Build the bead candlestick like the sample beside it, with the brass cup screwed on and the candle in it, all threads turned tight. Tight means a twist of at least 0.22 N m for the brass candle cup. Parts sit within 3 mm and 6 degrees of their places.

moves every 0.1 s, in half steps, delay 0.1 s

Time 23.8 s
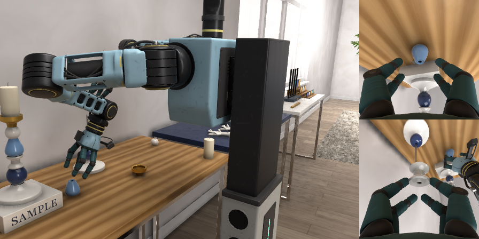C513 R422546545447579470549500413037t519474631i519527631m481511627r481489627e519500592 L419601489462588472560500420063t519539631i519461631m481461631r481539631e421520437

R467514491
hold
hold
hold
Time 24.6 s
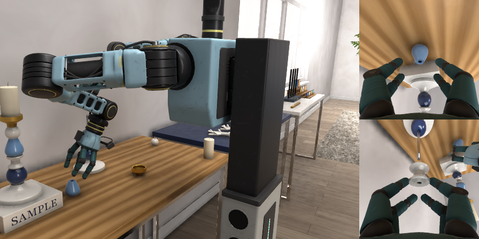C513 R410548542445579472545500411037t519474631i519527631m481511627r481489627e511500587 L419601489462588472560500420063t519539631i519461631m481461631r481539631e421520437

R504500500 L504498500
R505500502 L504496500
hold
R504498500
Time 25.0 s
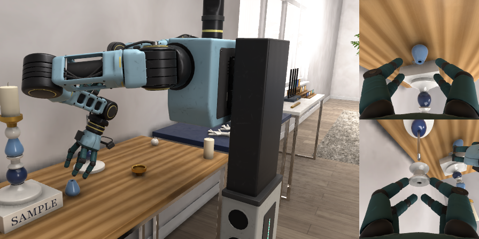C513 R410548542445579472545500411037t519474631i519527631m481511627r481489627e511500587 L419601489462588472560500420063t519539631i519461631m481461631r481539631e421520437

hold
hold
R504514499
R504528500
R504532500
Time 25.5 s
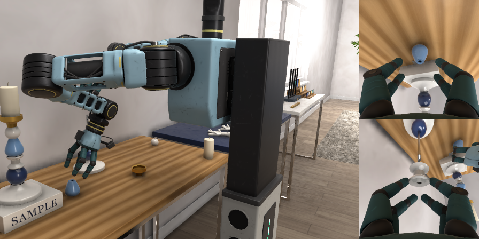C513 R411549542445579472545500411037t519474631i519527631m481511627r481489627e512500587 L419600489462588472560500420063t519539631i519461631m481461631r481539631e421520437

R504524500
R504518499
R504514499
R504514499
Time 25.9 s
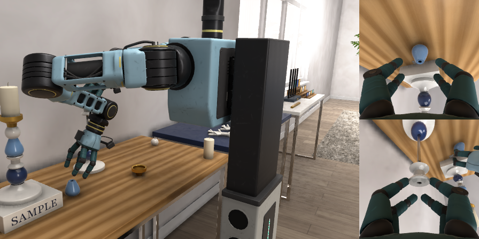C513 R411554542445579472545500411037t519474631i519527631m481511627r481489627e511503588 L419600489462588472560500420063t519539631i519461631m481461631r481539631e421520437

R504512499
R502508499
hold
hold
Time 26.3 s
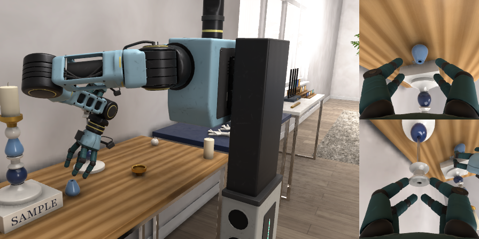C513 R411557542445579472545500411037t519474631i519527631m481511627r481489627e511504588 L419600489462588472560500420063t519539631i519461631m481461631r481539631e421520437

hold
R504526499 L498524494t500495500i500505500m500505500r500495500
R504554499 L495550491t500497500
R502576499 L491564488t500496500
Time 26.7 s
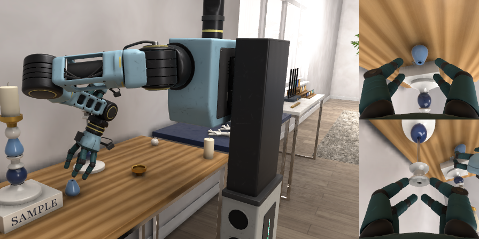C513 R411559542445579472545500411037t519474631i519527631m481511627r481489627e511504588 L419603488462588472560500420058t519537631i519463631m481463631r481538631e421520437

R502580499 L491562488t500497500i500505500m500505500r500496500
R504578499 L494554490t500492499i500510499m500510499r500490498
R504578499 L497542493t499500500i500500501m500499500r500500499
R504578499 L498526494t500502500i500497500m500497500r500502500
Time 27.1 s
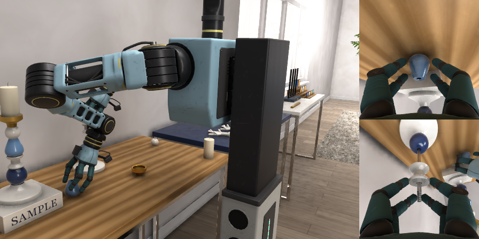C513 R411574542445579472545500411037t519474631i519527631m481511627r481489627e510511587 L417614487462588472560500420045t519531631i519470631m481470631r481530631e422526438

R502576499
R504560499
R504538499 Li500499500
R504518499 Lr500501500
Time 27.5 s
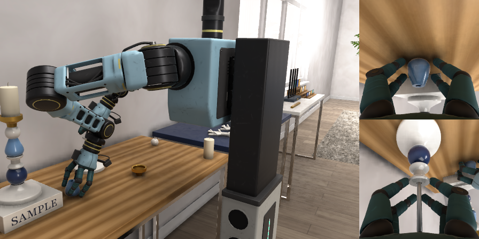C513 R411586542445579472545500411037t519474631i519527631m481511627r481489627e508517586 L417616486462588472560500420053t519534631i519466631m481466631r481534631e422527438

hold
hold
hold
R502500499t500505499i500491498 Lt500495500i500505500m500505500r500495500
Rt501500500i500501500
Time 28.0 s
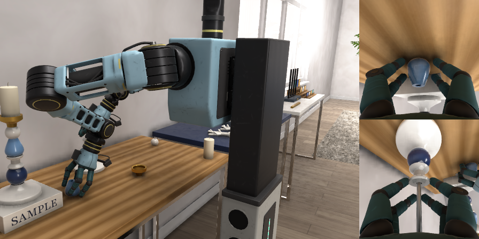C513 R411588542445579472545500411037t519474631i519527631m481511627r481489627e508519585 L417616486462588472560500420053t519534631i519465631m481466631r481534631e422527438

Rt500498500i500502500m500502500r500498500 Lt500495500i500505500m500505500r500495500
Rt500496500i500504500m500505500r500495500 Lt500495500i500505500m500505500r500495500
Rt500493500i500507500m500514502r500486502 Lt500495500i500505500m500505500r500495500
Rt500494500i500506500m500516503r500484503 Lt500496500i500505500m500505500r500495500
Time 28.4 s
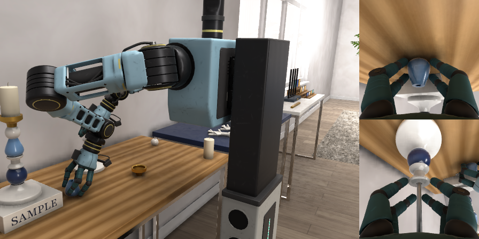C513 R411588542445579472545500411043t519471631i519530631m481514627r481486627e508519585 L417616486462588472560500420040t519527631i519471631m481472631r481528631e422527438

Rt500498500i500501500m500514503r500486503 Lt500496500i500505500m500505500r500495500
Rt500501500m500509502r500491502 Lt500496500i500505500m500505500r500495500
Rm500505501r500495501 Lt500501500i500500499m500505500r500495500
Rm500503501r500497501 Lm500505500r500495500
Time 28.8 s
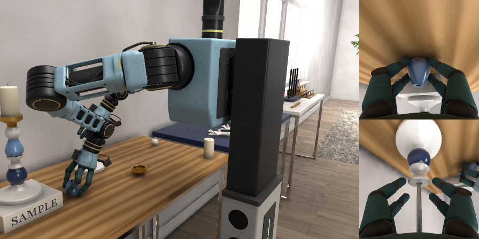C513 R411588542445579472545500411050t519467631i519533631m481529631r481471631e508519585 L417616486462588472560500420034t519524631i519474631m481477631r481523631e422527438

Lm500499500r500495500
Lt500497500i500504500m500504499r500496499
Lt500493498i500510498m500509497r500491497
Lt500492498i500512497m500512496r500490496
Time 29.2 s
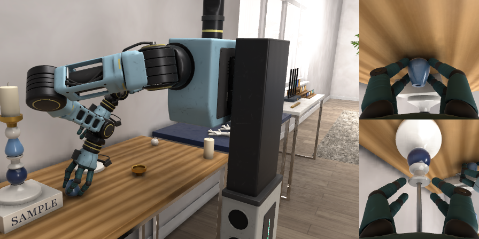C513 R411588542445579472545500411049t519468631i519532631m481532631r481468631e508519585 L417616486462588472560500420034t519524631i519474631m481478631r481520631e422527438

R521494509 L502484499i500511498m500510497e498486505
R552482525e538476532 L503460501e495476498
R580476542 L501426504500502500500e493462488
R593474552502500499500 L503398507500506500500i500510497e494452483
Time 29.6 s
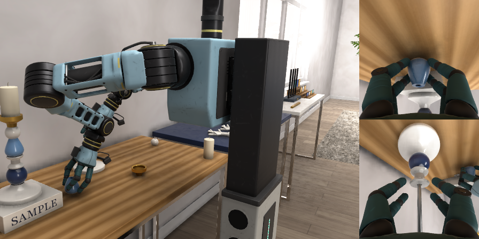C513 R416586545445579472545500411049t519468631i519532631m481532631r481468631e511517588 L417612486462588472560500420032t519523630i519475631m481479631r481519631e422525438

R592484567501500497500 L503384518498518501500i500512497m500511497r500489497
R584500583502500495500 L501384536498534501500t500492498i500514496m500513496r500488496
R579514598502500493500 L499388552498548501500t500491498i500515496m500514496r500487496
R575520606502500493500 L499392563500556500500
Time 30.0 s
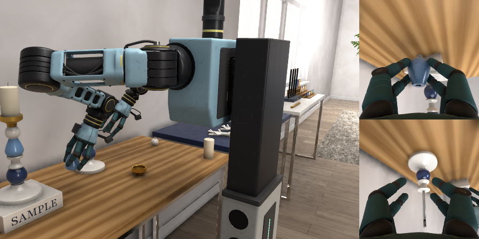C513 R431584558446580473545501410049t519468631i519532631m481532631r481468631e526513597 L417592491459588478548500412031t519523630i519476631m481480631r481519631e421516435

R574522609502498493500 L499392565500560500500
R573522607504498494500 L500392566500560500500r500486495e503444503
R573522607504500494500 L498394567501562502500e506446504
R573520605503500492500 L499396569501562502500e507450506
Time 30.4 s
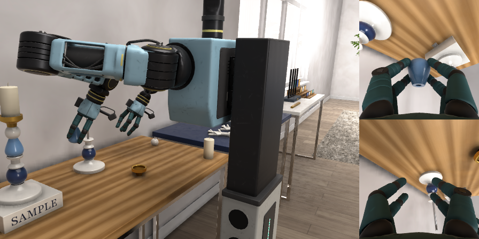C513 R444589577449582474545500411049t519468631i519532631m481532631r481468631e541515602 L416573503454589494512500401031t519523631i519476631m481480631r481519631e421507435

R572520607503500492500 L497404574500564500500e507462512
R571522606503500492500 L496416585500566500500e506470521
R572524607504500494500 L494438595500568500500e505480530
R571522606504500494500 L495458603501568502500
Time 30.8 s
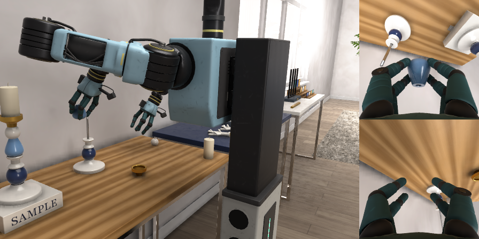C513 R457593597453585476545500411049t519468631i519532631m481532631r481468631e553517603 L415557518455589513472500404031t519523631i519476631m481480631r481519631e422499437

R571524606504500494500 L494478607501564502500
R569526602503500492500 L495494609503560501500
R565534595503500492500 L495506588503548501500
R558542585504500494500 L496512551503528501500
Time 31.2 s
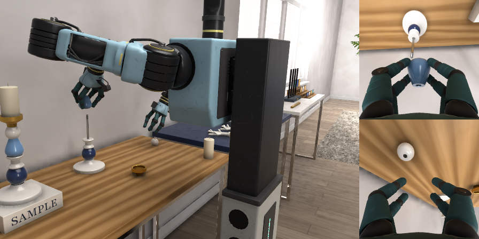C513 R470598617456587477545499411049t519468631i519532631m481532631r481468631e559519603 L414553538464589529438500422031t519523631i519476631m481480631r481519631e423498445

R543538561505500496500 L498512518
R523522532
hold
R502500499
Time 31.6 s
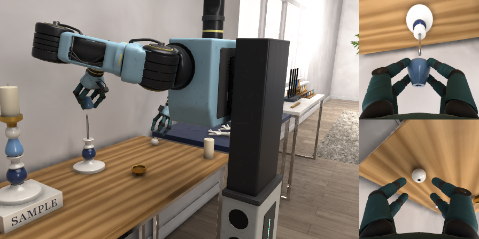C513 R476604627458588478546500411049t519468631i519532631m481532631r481468631e559522603 L414555543466588532431500427031t519523631i519476631m481480631r481519631e423500449

L500500496
hold
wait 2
R498496494 L500500494
hold
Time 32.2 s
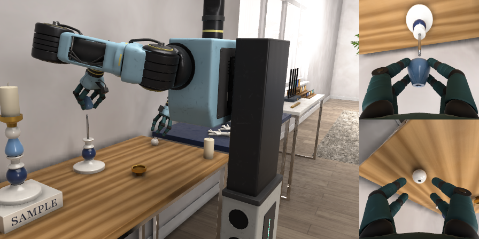C513 R476604627458588479545500411049t519468631i519532631m481532631r481468631e559522603 L414555543466588532432500427031t519523631i519476631m481480631r481519631e423500449

Li501515495r501487496
hold
hold
L501508497
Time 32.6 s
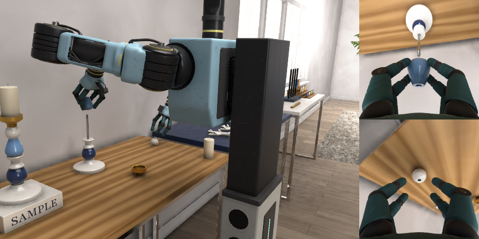C513 R476604627458588479545500411049t519468631i519532631m481532631r481468631e559522603 L414555542466588532432500427031t519523631i519476631m481480631r481519631e423500449

L501520497
L501524497
L501520497
L501516497
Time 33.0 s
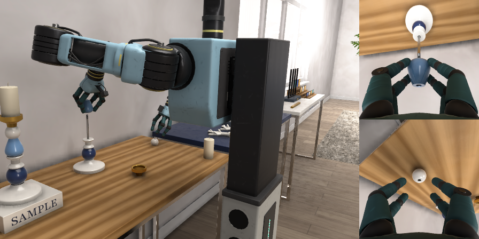C513 R476604627458588479545500411049t519468631i519532631m481532631r481468631e559522603 L414559543466588532432500427031t519523631i519476631m481480631r481519631e423502449

L501514497
L501512497
L500512496
L500508496
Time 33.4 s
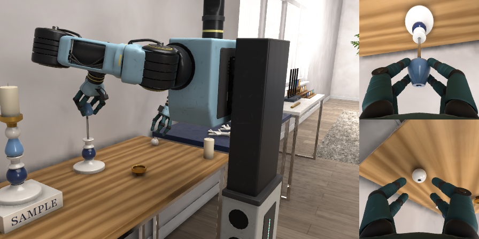C513 R476604627458588479545500411049t519468631i519532631m481532631r481468631e559522603 L414561543466588532432500427031t519523631i519476631m481480631r481519631e423503449

hold
hold
hold
R495518493i500499500m500499500r500501500 L501524497e500504506
R490538491t500504500i500494500m500493499r500507499 L501550497
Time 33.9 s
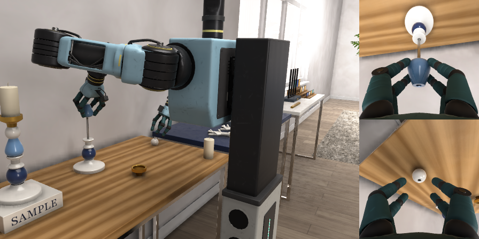C513 R476604627458588479545500411049t519468631i519532631m481532631r481468631e559522603 L414562543466588532432500427031t519523631i519476631m481480631r481519631e423504449

R487550490t500501500i500499500m500499500r500501500 L501568497
R490548491t500501500i500499500 L500570496
R491540493i500501500 L500570496
R495532493 L500568496
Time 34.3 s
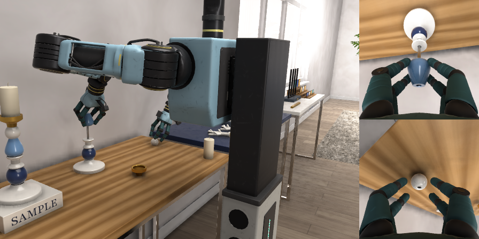C513 R474612626458588478546500411045t519470631i519530631m481529631r481471631e555525602 L414573543466588532432500427031t519523631i519476631m481480631r481519631e422508451

R497520493 L501554497
L501536497
L500518496
R501498497
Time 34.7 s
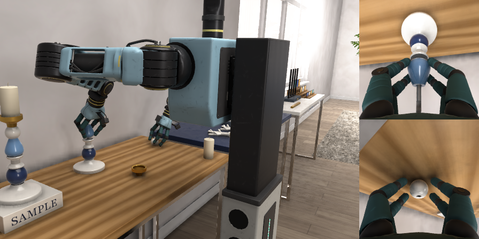C513 R473616625458588479545500411045t519470631i519530631m481530631r481470631e552528602 L414583543466588532432500427031t519523631i519476631m481480631r481519631e423513452

L501500497
L501498497i501515495m501512496r501487496
hold
Rt500505500i500495500m500495500r500505500 Lt499494498i501512496m501509497r501490497
Lt500498499i500504499m500503499r500497499
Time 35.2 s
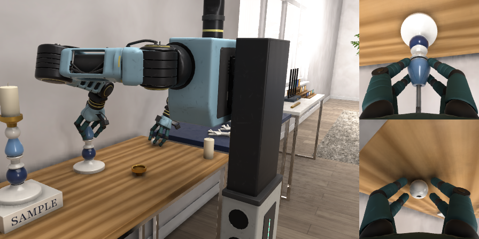C513 R473616625458588479545500411045t519470631i519530631m481530631r481470631e552528602 L414584543466588532432500427031t519523631i519476631m481480631r481519631e423513452

Rt500505500i500495500m500495500r500505500 Lt500501500i500499500m500499500r500501500
Rt500505500i500495500m500495500r500505500 Lt500503500i500497500m500497500r500503500
Rt500505500i500495500m500495500r500506500 Lt500505500i500495500m500495500r500505500
Rt500505500i500495500m500495500r500505500 Lt500515500i500485500m500482500r500518500
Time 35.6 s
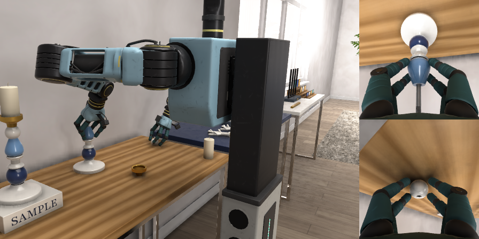C513 R473616625458588479545500411032t519476631i519525631m481524631r481476631e552528602 L414584543466588532432500427036t519526631i519474631m481478631r481522631e423513452

Rt500505500i500495500m500495500r500505500 Lt500512500i500488500m500484500r500516500
Rt500505500i500495500m500495500r500505500 Lt500507500i500493500m500489500r500511500
Rt500505500i500495500m500494500r500503500
Rt500505500i500495500m500499500r500500499 Lm500499500
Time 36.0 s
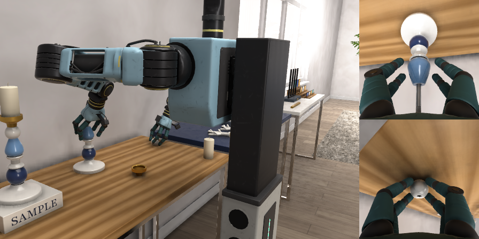C513 R473616625458588479545500411021t519482631i519519631m481519631r481481632e552528602 L414584543466588532432500427059t519538631i519462631m481463631r481537631e423513452

Rt500501500i500498500m500497499r500504499
Rt500504498i500493497m500491497r500511497
Rt500508497i500487495m500485495r500516495
Rm500486495r500514495
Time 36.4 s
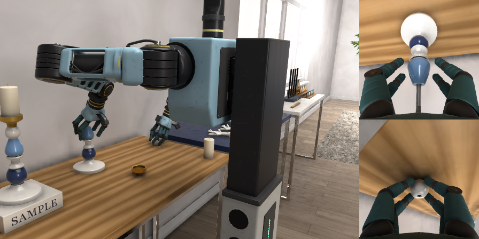C513 R473616625458588479545500411017t519484631i519517631m481518631r481482631e552528602 L414584543466588532432500427059t519538631i519462631m481463631r481537631e423513452

R501494497t500505498i500491497m500489496r500511496 L506498493
R501472497i500492497 L526490473
R499444496e513468506 L551480450500498500500e494480468
R495410491 L570476437499490498500
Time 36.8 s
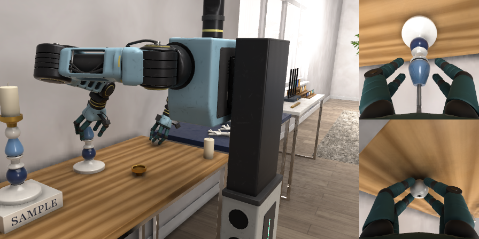C513 R473614625458588479545500411016t519485630i519516631m481517631r481483631e553527602 L416584540466588532432500427059t519538631i519463631m481463631r481537631e422513451

R490392480 L581484437496476495500
R473396459t499506498i500490496m500487495r500513495 L580504458491450488500
R457410437i500488495m500486494r500515494 L578522480489426483500e516518575
R442422422t499507497m500485494 L575534499489410478500e524528589
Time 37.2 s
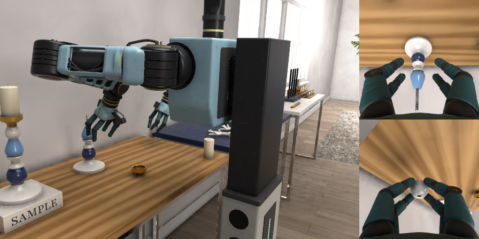C513 R470596621458588479545501411015t519485630i519516630m481517631r481483631e558519603 L430582531464590523447501415059t519538631i519463631m481463631r481537631e422511448

R437428415e475472503 L572538502492404475500
R438430411 L571538500496402474500
R437430409r500515494 L570538499501402474500
R439432408 L570540499505404474500
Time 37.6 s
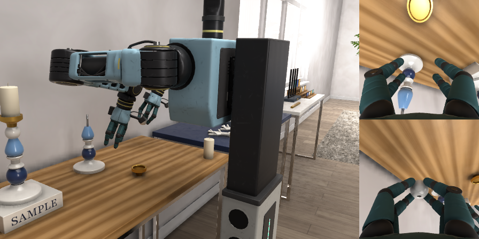C513 R459583606458588479545500411015t519485630i519516630m481516631r481483631e556514603 L443589531472596499505500400059t519538631i519462631m481463631r481537631e426516463

R438430411 L568540499508404477500
R436430411 L566540500511404479500
R438432411 L566542498515402479500
R438432411 L566544498519402482500
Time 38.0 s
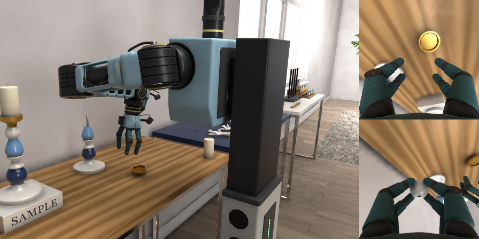C513 R448571590458588479545500411015t519485630i519516630m481516631r481483631e548509603 L456596532489599492561500421059t519538631i519462631m481463631r481537631e430526468

R438432411e429466482 L563542497520408486500
R437434409e427462477 L544528496513438490500
R435438409 L522512496509470495500
R434448408 L506502498
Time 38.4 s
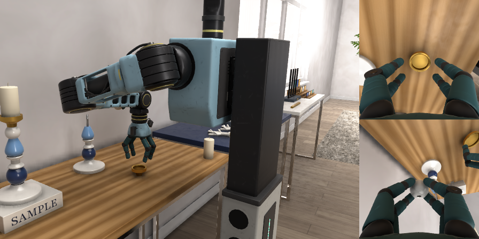C513 R436560574458588479545500411015t519485630i519516630m481516631r481483631e536503600 L465603532500600499591500459059t519538631i519462631m481463631r481537631e432535465

R433460406 L501500497502498499500
R433472404
R433484404
R433496404
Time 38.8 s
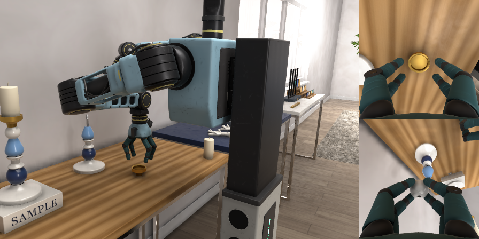C513 R424553558458588479545500411015t519485630i519516630m481516631r481483631e522498593 L466603532500600500592500461059t519538631i519462631m481463631r481537631e431536464

R438504411
R458510437
R481512469
R497510493
